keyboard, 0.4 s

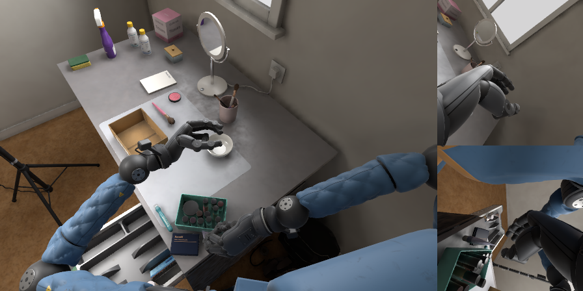R 10 684 194, -59 68 43, -59 0 -81, 28, tips 16 24 124, 26 69 125, 6 69 125, -13 40 67. L 7 522 399, 100 -2 -4, -4 -10 -99, 33, tips 17 -22 124, 26 -72 125, 6 -72 125, -13 -40 67. Camera 847, 2 82 58, 100 -2 0

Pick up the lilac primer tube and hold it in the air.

R> f21 s1 L> a6 f7 w4 i9 q1 j8
